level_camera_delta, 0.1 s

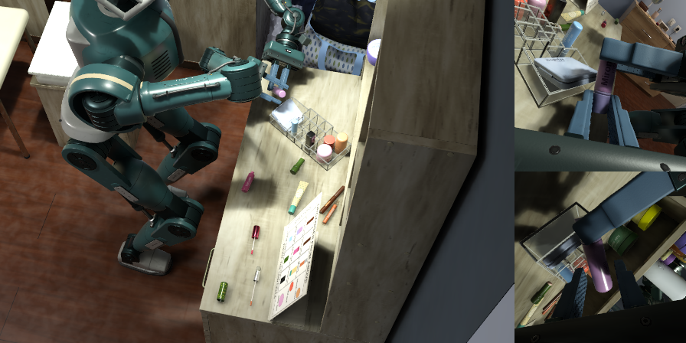R 76 1623 1226, 87 47 -15, 44 -58 69, 35. L 65 1656 1270, -24 33 -91, -90 -44 8, 19. Base. Camera 1722, 1 86 52, 100 -1 0

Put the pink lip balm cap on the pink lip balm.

R500500500500499501500 L500501501500500500481 B500500500
